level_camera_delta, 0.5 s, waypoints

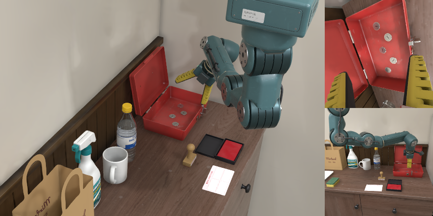R 155 1065 1644, -45 87 21, 79 50 -36, 92. Base. Camera 1995, 3 57 82, 100 -5 0

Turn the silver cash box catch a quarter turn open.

R499515500499500501500 B500500500
